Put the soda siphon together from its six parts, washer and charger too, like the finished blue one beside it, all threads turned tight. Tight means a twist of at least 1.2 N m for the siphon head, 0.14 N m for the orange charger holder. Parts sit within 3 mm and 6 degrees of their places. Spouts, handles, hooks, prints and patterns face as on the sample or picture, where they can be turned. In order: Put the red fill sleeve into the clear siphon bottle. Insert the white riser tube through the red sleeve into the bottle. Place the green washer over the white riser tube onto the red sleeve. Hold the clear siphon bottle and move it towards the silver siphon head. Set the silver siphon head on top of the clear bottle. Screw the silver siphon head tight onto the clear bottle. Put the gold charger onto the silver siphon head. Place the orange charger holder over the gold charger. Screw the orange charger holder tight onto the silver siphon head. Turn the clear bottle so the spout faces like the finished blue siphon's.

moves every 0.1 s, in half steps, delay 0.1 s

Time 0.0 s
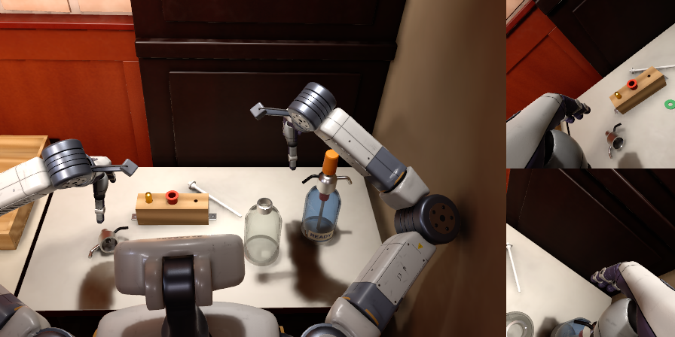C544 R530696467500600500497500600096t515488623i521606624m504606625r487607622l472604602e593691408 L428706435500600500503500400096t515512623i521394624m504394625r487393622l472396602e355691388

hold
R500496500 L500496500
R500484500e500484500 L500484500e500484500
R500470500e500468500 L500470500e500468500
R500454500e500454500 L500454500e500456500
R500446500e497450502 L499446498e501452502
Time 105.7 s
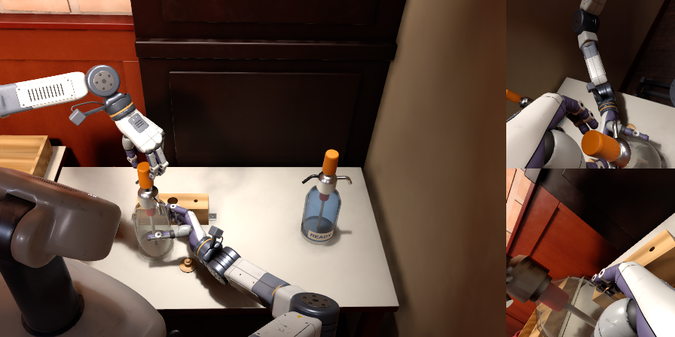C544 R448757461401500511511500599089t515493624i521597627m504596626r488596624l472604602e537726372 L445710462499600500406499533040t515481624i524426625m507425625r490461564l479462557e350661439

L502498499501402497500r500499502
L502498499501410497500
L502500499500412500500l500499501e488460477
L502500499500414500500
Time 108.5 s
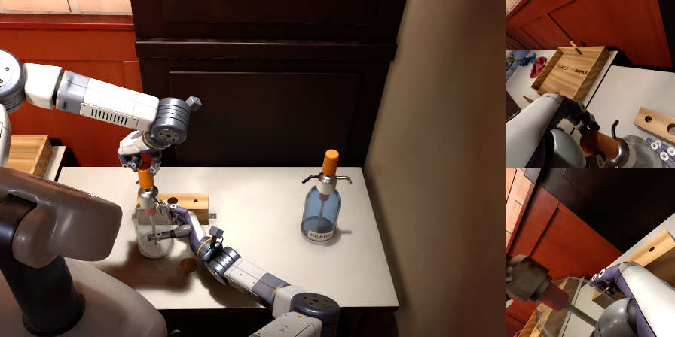C544 R448757462401500511511500599089t515493624i521597627m504596626r487596623l472604602e537726372 L445709461500600500582500442026t516472624i524431625m506431625r490460561l479461555e389637440

L497500499500624500500t499490498m500503499l500500498e394510489
L498500501500624500500t499489497m500504499r500499497l500499498
L498500501500624500500t499487497i499507499l500499498e371538483
L498500501501622497500m500505498
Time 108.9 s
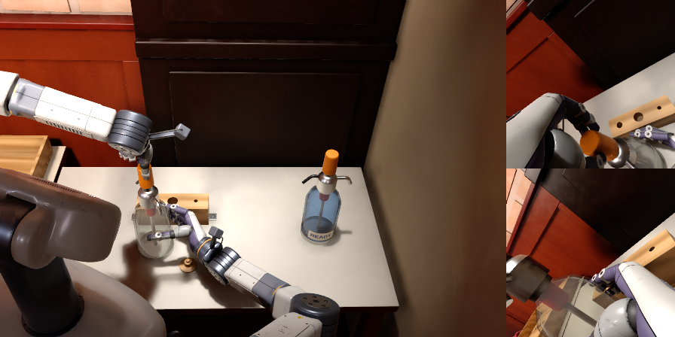C544 R448757461401500511511500599089t515493624i521597627m504596626r487596623l472604602e537726372 L445709461499600500510500401026t516472624i523432625m506431625r491460558l479460553e370638438

L498500501501618497500r499499499l500499499e387558475
L498500501501610497500r499499499l500499499
L499500503500600500500i500507498
Rr501495501 L499500503499594498500
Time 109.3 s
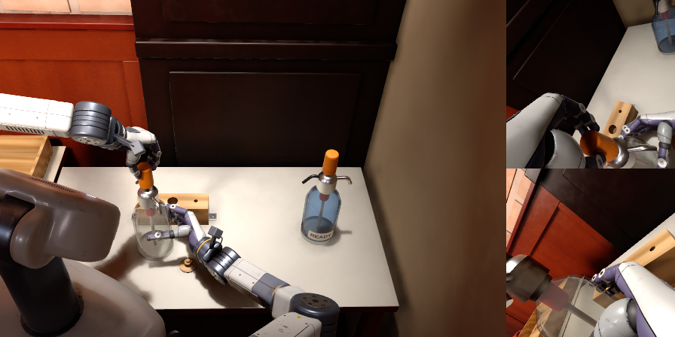C544 R448757461401500511511500599089t515493624i521597627m504596626r487596623l472604602e537726372 L445709461499600500431499428026t515472624i524432626m506431625r490458557l478459551e346652433

L502500503499590498500t500487496m500505499r500499499
L502500503501588497500e487550509
L499500503502590499500t500489497i499505499m500504499r500498499e501562521
L499502503502596499500t500491498m500503499
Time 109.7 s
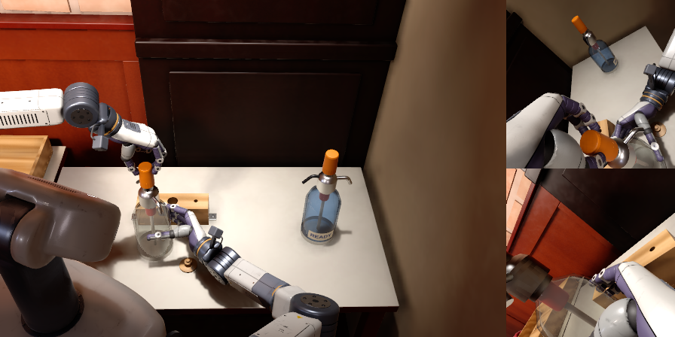C544 R448757461401500511511500599089t515493624i521597627m504596626r488596624l472604602e537726372 L445709461500600500404500473026t515472624i524432625m506431625r490458556l478458551e342658434

L499502503500602500500t500489498m500504499
L503502501500610500500t500488497i499507498m500505498
L503502501500618500500t500487496
L503502501500624500500e596506546
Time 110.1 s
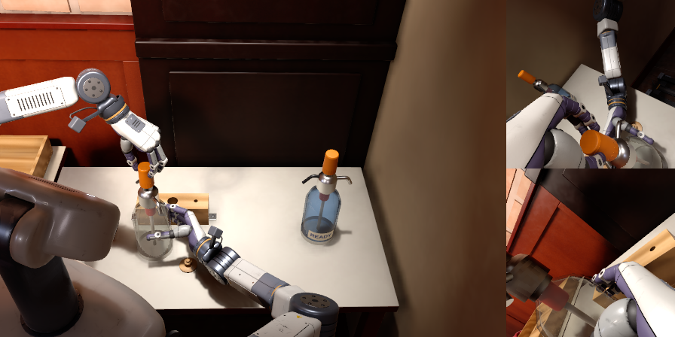C544 R448757461401500511511500599089t515492624i521597627m504596626r488596624l472604602e537726372 L444709461500600500409500542026t515472624i524432625m506431625r490457556l478458551e349667440

L503502501500626500500
L502500499501628502500
L502500499501626502500e610496527
L502502499502626503500e606482518
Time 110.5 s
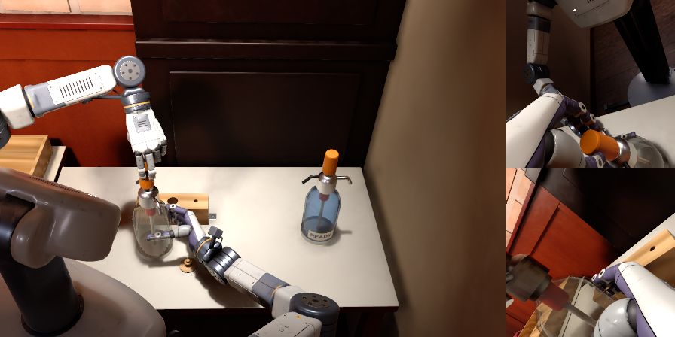C544 R448757461401500511511500599089t515492624i521597627m504596626r488596624l472604602e537726372 L445710462502600500483500598026t515472624i524432625m506431625r490457556l478458551e373669449

L502500499502618503500t500490498i499505499m500503499e593452505
L502498499500574504500t500497500i500502500m500501500
Ri500495501m499484499r500496500 Lt500501500i500499500m500499500e523472495
L498500501502498503500t500503500i500497500m500497500
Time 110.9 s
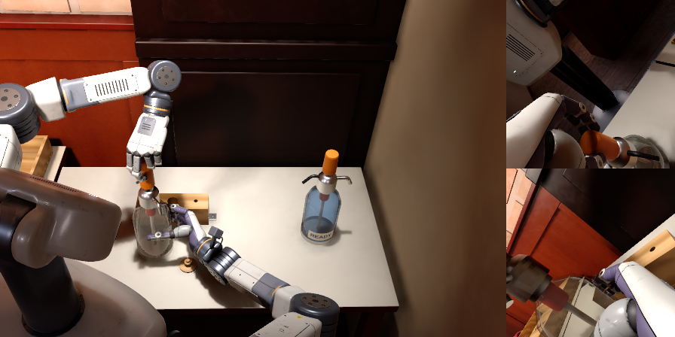C544 R448757461401500511511500599089t515493624i521597627m504596626r488596624l472604602e537726372 L445710461501600499535501594027t515474624i524432625m506431625r490457556l478458551e385663450

L498500501501480502500t499504500i500495500m500494500
L500500500501444502500t499506500i500494500m500496500r500502504l500500503
L500500500503406501500r500501503l500501503e431500492
L497500502502382499500i499498500r500502507l501502506
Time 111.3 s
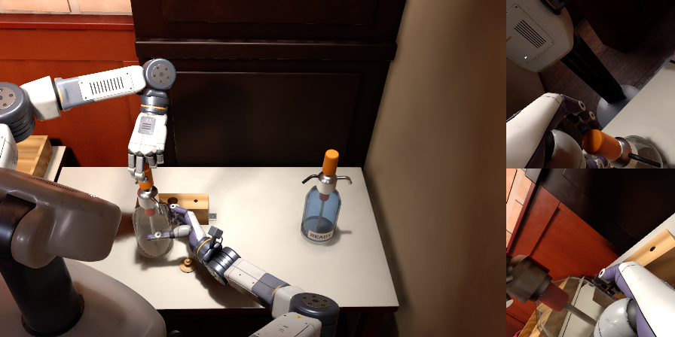C544 R448757461401500511511500599089t515492624i521597627m503596626r488596623l472604602e537726372 L445710461500600500502500600039t515480624i524426625m506426625r490458558l478459553e379662449

L496500500499374498500r500501504e391496474
L497500499499374498500r500500504l500500503
L500500500500374500500r500500502l500500502e392490457
L500498500500378500500r500500502l500500502
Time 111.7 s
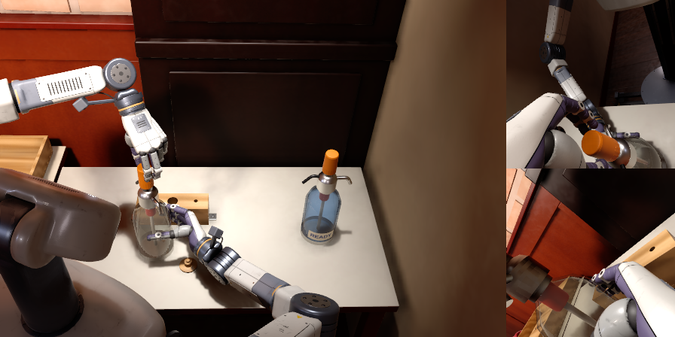C544 R448757461401500511511500599089t515492624i521597627m503596626r488596623l472604602e537726372 L445710461499600500433499574040t515481624i524425625m506426625r490459563l478460557e363662445

L500498500501382497500e414482450
L499500498501390497500r500500501
L499500498502402499500r500501501
L502500499502410499500e473466469
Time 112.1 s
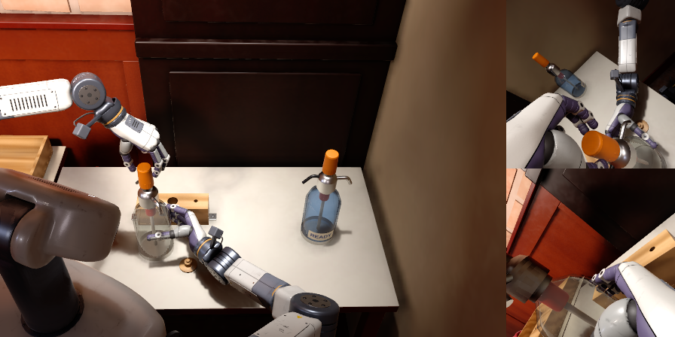C544 R448757461401500511511500599089t515492624i521597627m503596626r488596623l472604602e537726372 L444710461499600500400499497040t515481624i523425625m506426625r490459565l478460559e344657435

L502500499502414499500r500501501
L502500499499414498500
L502500499499414498500e509492504
L500500500500408500500e526502519
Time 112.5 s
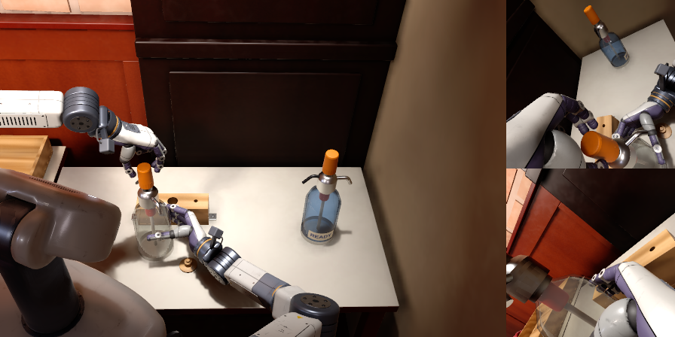C544 R448757461401500511511500599089t515492624i521597627m503596626r487596623l472604602e537726372 L445710461500600500415500448040t515481624i523425625m506426625r490460566l478460559e343652431

L499500503500402500500
L502498503500392500500
L504500502500384500500e600442527
L503500501501376502500
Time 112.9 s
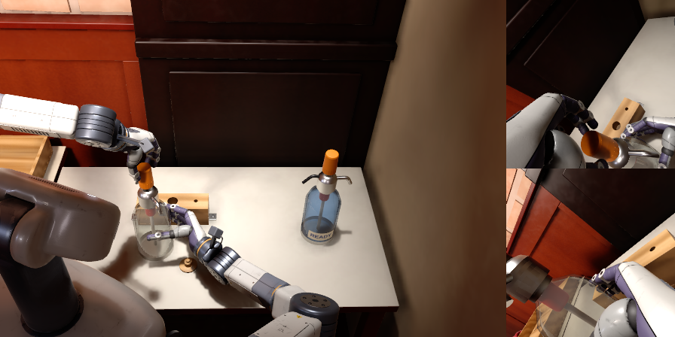C544 R448757461401500511511500599089t515492624i521597627m503596626r487596623l472604602e537726372 L445709461501600499467499406040t515481624i523425625m506426625r490460566l478460559e351649435

L501500502501374502500e629448520
L501500502499374503500
L501500502499376503500t500498500i500502500m501502500
L500500500498374501500t500495500i500505500m501504500e604494510
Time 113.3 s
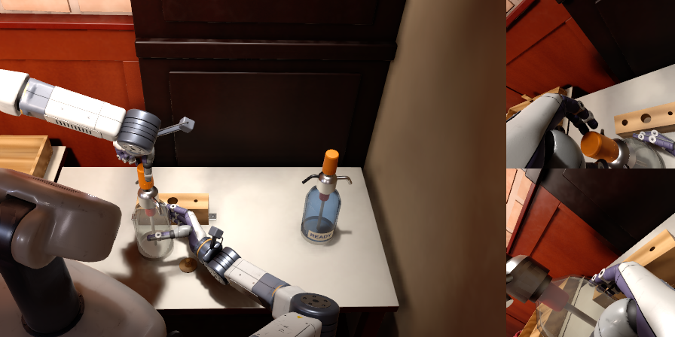C544 R448757461401500511511500599089t515492624i521597627m503596626r487596623l472604602e537726372 L445709461501600501558500419040t515481624i523426625m506426625r490460566l478460559e380639440

L500502500498376501500e593484498
L502500499498408501500t500496500i500505500m500504500e568482492
L502500499501456502500t500496500i500505500m500504500
Rm501484499r500495500 L500500500t500496500i500502500m499500500
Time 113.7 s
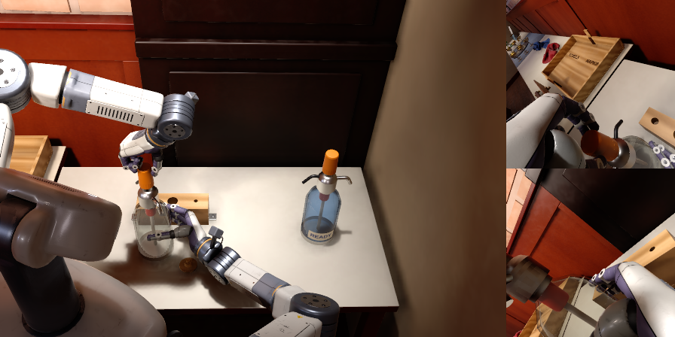C544 R448757461401500511511500599089t515492624i521597627m503596626r487596623l472604602e537726372 L445709461500600500594500467031t515476624i524430626m507430625r490460566l478460559e392637440

Lt500496500i500499500
Lt500498499i500503499m500502499
Lt501493498i499507499m500505499r500499498l501500498
L500500500499504498500t501488497i499510498m500508498r500500497
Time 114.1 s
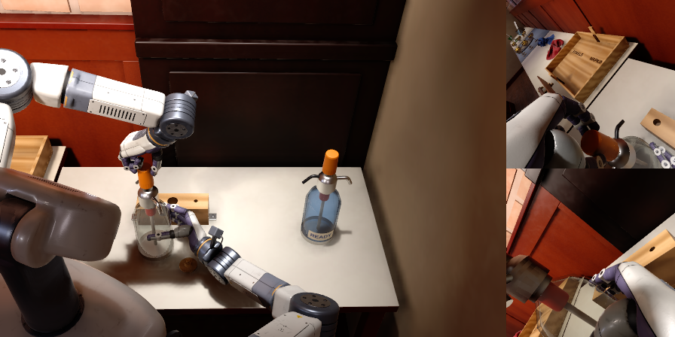C544 R448757462401500511511500599089t515492624i521597627m504596626r487596623l472604602e537726372 L445709461500600501595501468028t515474624i524432625m506431625r490460565l479460559e393637440

L500502500499506498500t501487497l501500497
L502502499500510500500t501487497r500500497
L502500499500526500500r500500497l500500498
L503502501500566500500r500500497l500500498
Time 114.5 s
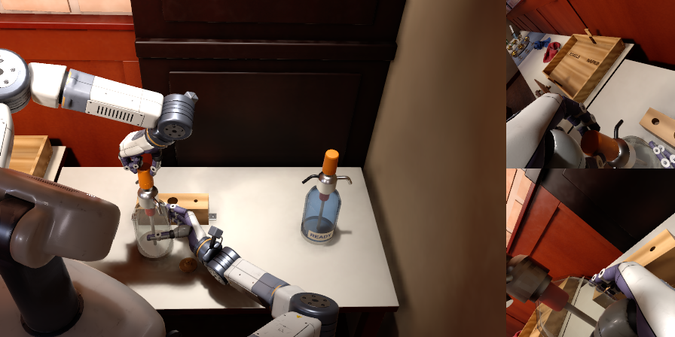C544 R448757461401500511511500599089t515492624i521597627m504596626r487596623l472604602e537726372 L445710461500600500593500463026t515473624i524433626m506432625r490460562l479460556e392637440

L500502500500602500500t501488497r500500497l500500498e434492492
L497502499500618500500l500499498
Rt499527503r500494501 L497502499500622500500t501487497r500499497l500499498e394510489
L500502500500624500500l500499498
